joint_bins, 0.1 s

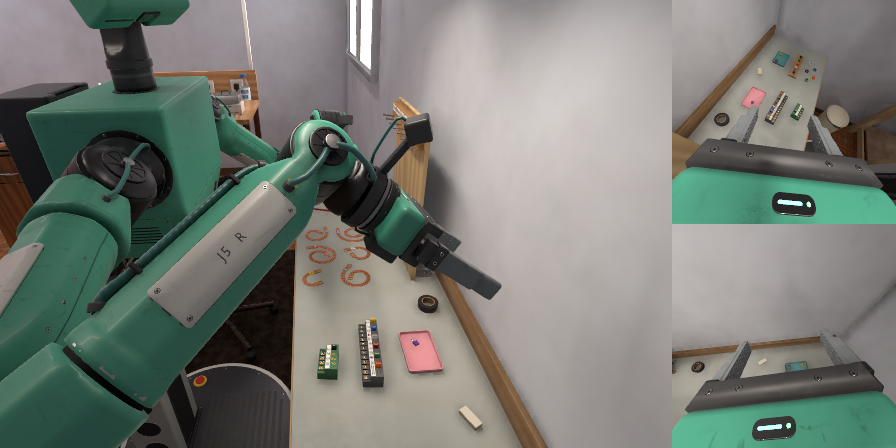R joints 45 82 -25 134 53 -77 -135, 542 -412 461, 82 -11 -56, -2 -99 17, 103. L joints 33 38 -29 133 -101 74 -8, 449 64 338, 16 -81 -57, -97 -24 7, 74. Torso joints 690. Camera 369 -756 718, 6 87 -50, 100 -8 -2

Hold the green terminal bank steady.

122 121 121 128 112 130 135 232 128 125 122 127 124 129 126 158 128
